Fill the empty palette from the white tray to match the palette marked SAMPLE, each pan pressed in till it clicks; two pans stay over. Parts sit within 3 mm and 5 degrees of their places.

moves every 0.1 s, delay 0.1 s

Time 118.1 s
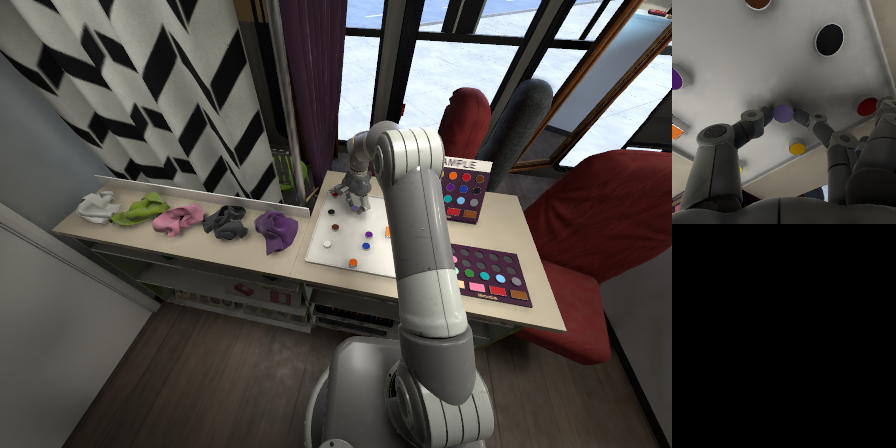C551 R520682424499600502440498580026t500473676i530618662m500523678r470620661e531563338

R526482483i500497502r500498501
R537488476
R543495472i500499501r500498501
R544499471r500496503
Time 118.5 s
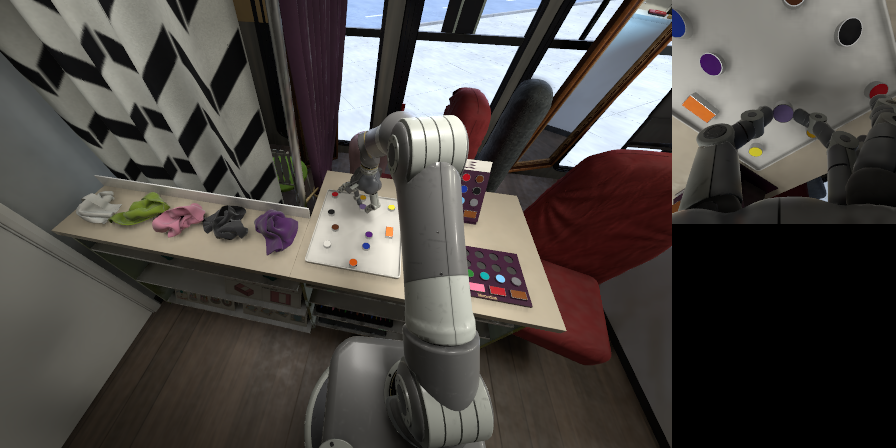C551 R530675417499600502440498580026t500473676i530613665m500523678r470617663e536554332

R545500471
R545500471499501500500
R545500470
R544500470
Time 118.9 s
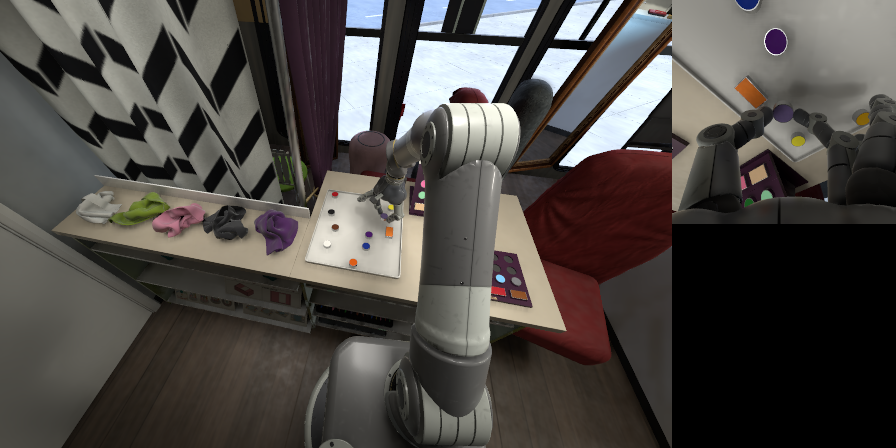C551 R550675404498600502440497580026t500473676i530614666m500523678r470614666e546546324

R544499471e514489486
R545499471
R545500471
R545500471
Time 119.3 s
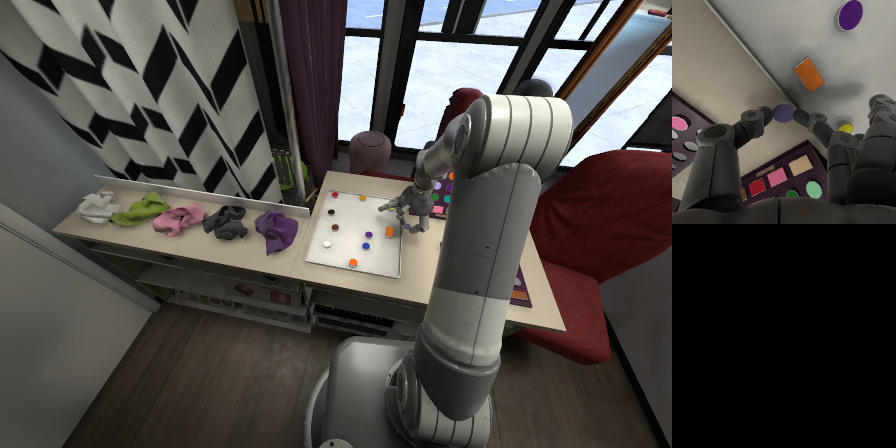C551 R573675389498600502440498580026t500473676i530613666m500523678r470613666e556540316

R544500470
R544500470
R545500471
R545500471
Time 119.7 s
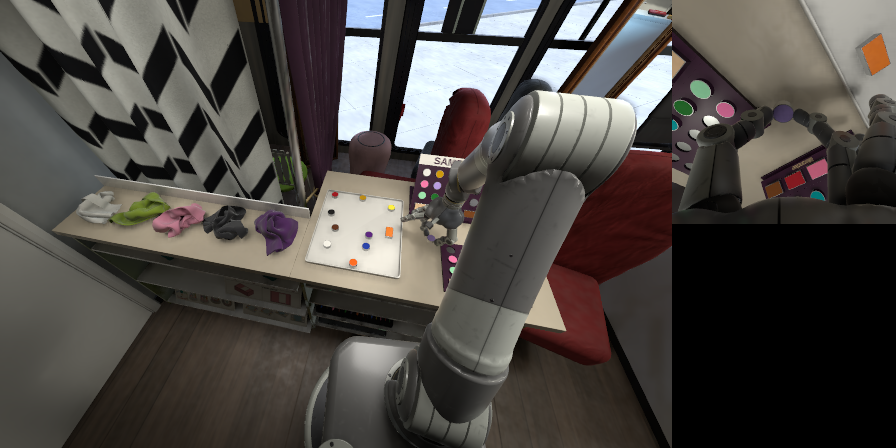C551 R590675378498600502440498580026t500473676i530613666m500523678r470613666e562538311

R544500471
R539501474499501499500
R534502478
R526504483
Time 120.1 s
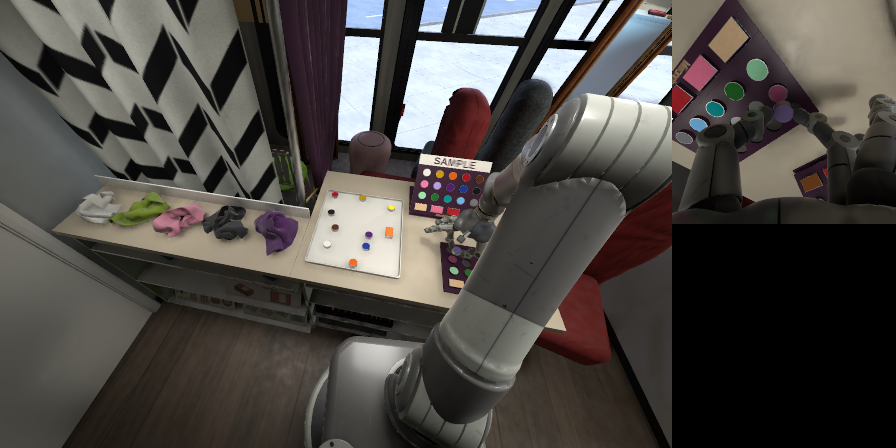C551 R611675365499600501440498580026t500473676i530613666m500523678r470613666e571537306

R518505488
R509506494
R502507498
R500505500
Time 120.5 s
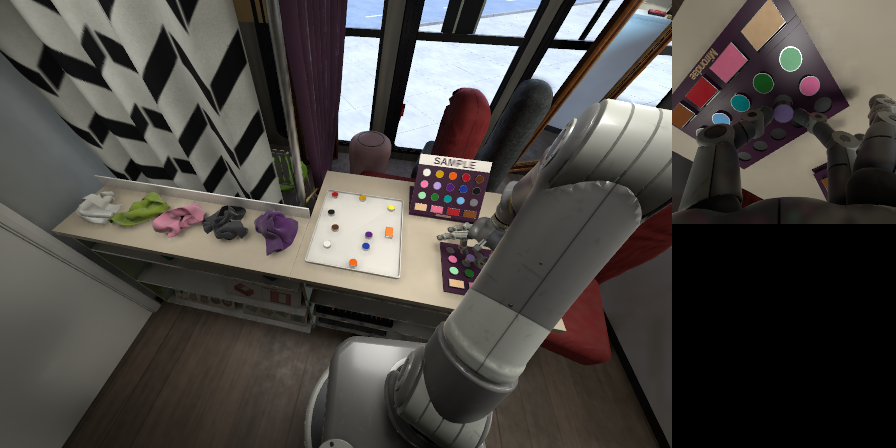C551 R617678360499600501441499580026t500473676i530613666m500523678r470613666e574539306

hold
R500500500
hold
hold
R499505500
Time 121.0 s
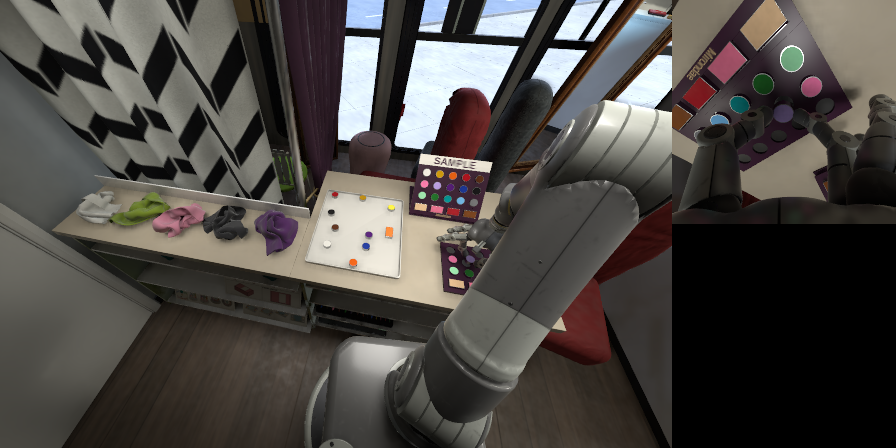C551 R618679360499600501441499580026t500473676i530613666m500523678r470613666e574539306

R499510500
R500510501
R500507501501500500500
hold
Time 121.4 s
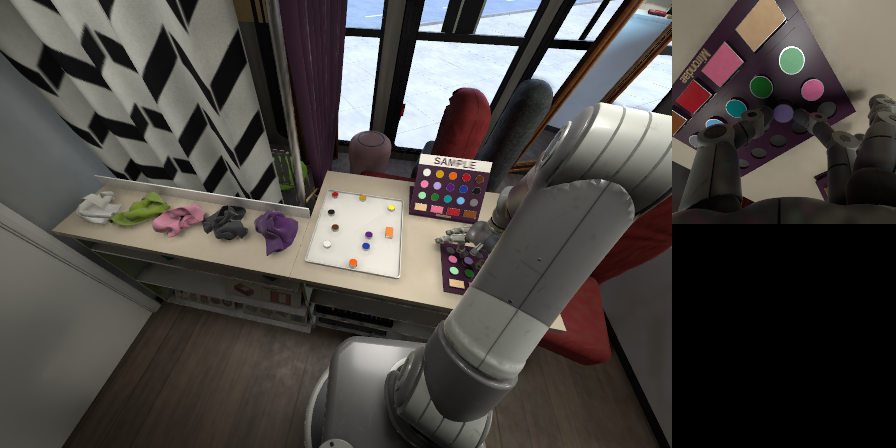C551 R617682360499600501441499580026t500473676i530613666m500523678r470613666e576540308

R500501499
hold
hold
Rt500501500m500498500
Rt500499500m500499500
